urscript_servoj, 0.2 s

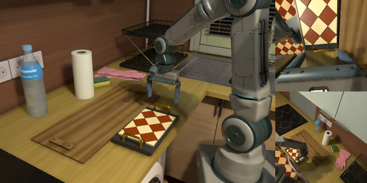R joints 46 6 0 123 0 51 -114, 320 -265 96, 0 0 -100, 93 -37 -1, 110. Torso joints 488. Base. Camera 320 667 559, 10 -90 -43, -99 -12 2
servoj([0.8015, 0.1070, 0.0086, 2.1525, -0.0036, 0.8872, -1.9820])
rq_move(1)
set_torso([0.488])
set_base([0.000, 0.000, 0.0000])

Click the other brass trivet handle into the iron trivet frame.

servoj([0.7695, 0.0331, 0.0270, 2.1049, -0.0026, 1.0106, -1.9330])
set_base([0.000, 0.000, -0.0003])
